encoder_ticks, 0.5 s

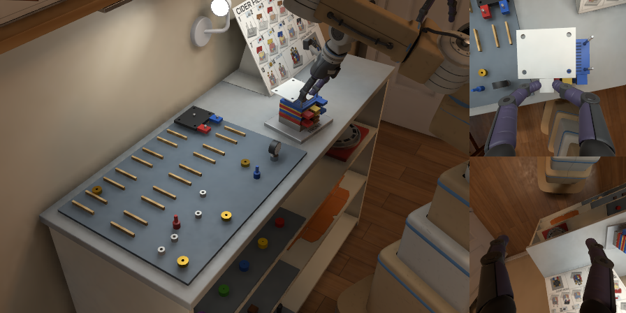R joints 132 10 -116 96 -69 38 84, 387 -132 267, 0 0 -100, 0 100 0, 126, tips 0 -74 146, 0 74 147. L joints 115 37 -119 125 -72 -14 -80, 410 289 146, 36 10 -93, 27 -96 0, 17, tips 0 15 145, 0 -18 146. Torso joints 503. Base. Camera -502 1074 871, 67 -41 -62, -52 -86 0
3551,2160,733,3135,1266,2484,3001,126,0,-74,146,0,74,147,3362,2469,693,3468,1230,1890,1138,17,0,15,145,0,-18,146,503,0,0,2048

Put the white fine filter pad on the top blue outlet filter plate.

3552,2160,734,3136,1266,2484,3002,126,0,-74,146,0,74,147,3327,2340,717,3380,1216,1916,1189,2,0,-19,124,0,32,108,503,0,0,2048
